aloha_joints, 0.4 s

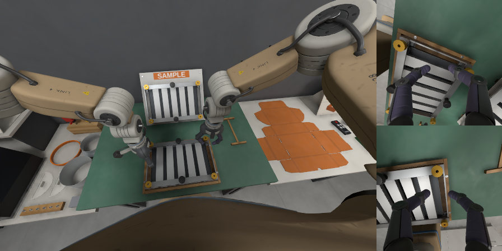R joints 104 8 -128 102 -52 6 -78, 355 -141 86, -1 0 -100, -18 -98 0, 37, tips 0 -27 146, 0 27 147. L joints 96 11 -116 109 -65 -3 30, 317 132 84, 0 0 -100, 91 41 0, 37, tips 0 27 146, 0 -26 147. Torso joints 608. Base. Camera 90 -10 608, 58 -8 -81, -14 -99 0
[1.670, 0.198, -2.019, 1.905, -1.134, -0.048, 0.527, 0.29, 0.000, 0.027, 0.146, 0.000, -0.026, 0.147, 1.811, 0.135, -2.240, 1.783, -0.906, 0.106, -1.355, 0.29, 0.000, -0.027, 0.146, 0.000, 0.027, 0.147, 0.608, 0.000, 0.000, 0.000]

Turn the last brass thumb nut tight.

[1.617, 0.218, -1.931, 1.768, -1.219, -0.032, 1.259, 0.29, 0.000, 0.027, 0.146, 0.000, -0.027, 0.146, 1.794, 0.119, -2.244, 1.618, -0.915, 0.187, -2.219, 0.30, 0.000, -0.028, 0.145, 0.000, 0.027, 0.146, 0.607, 0.000, 0.000, -0.001]
